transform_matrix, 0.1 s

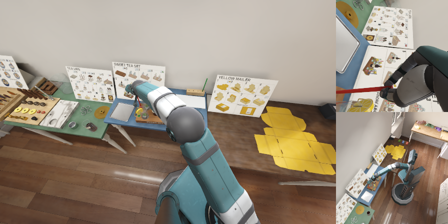R 211 748 203, 38 19 -90, -28 96 8, 0, tips 16 37 124, 16 54 126, 7 45 63. Base. Head 44 57. Camera -10 222 792, 38 38 -84, 70 -71 0
matrix: -0.881 -0.276 0.384 0.211 -0.217 0.957 0.190 0.748 -0.420 0.084 -0.904 0.203; gripper: 0.000; thumb: 0.016 0.037 0.124; index: 0.016 0.054 0.126; middle: 0.007 0.045 0.063
base: 0.000 0.000 0.000
head: 0.775 1.003

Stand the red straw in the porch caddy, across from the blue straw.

matrix: -0.881 -0.276 0.384 0.211 -0.217 0.957 0.190 0.748 -0.420 0.084 -0.904 0.199; thumb: 0.018 0.047 0.121; index: 0.018 0.044 0.122; middle: 0.007 0.045 0.064
